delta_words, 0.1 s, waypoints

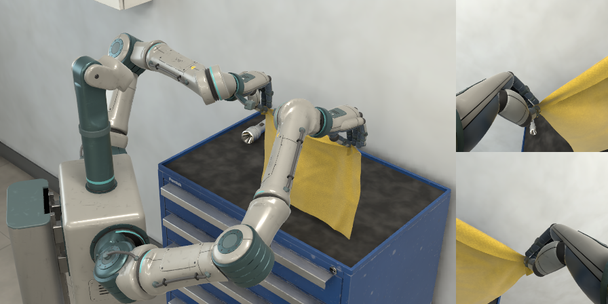R 271 883 1485, 37 89 28, 72 -46 52, 0, tips 16 39 122, 21 52 120, 5 49 124, -12 48 119, -28 50 106. L 87 884 1656, 30 89 35, -57 46 -68, 0, tips 16 -37 121, 21 -51 120, 5 -48 124, -12 -47 120, -27 -57 107. Camera 2139, 0 52 85, 100 1 0

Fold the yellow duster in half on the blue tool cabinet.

R right 38 down 30 away 40t501519491i499490496m499493497r500500500 L right 38 down 30 away 41 tipaway 0t501483493i499510496m500505497r500499499l500500500
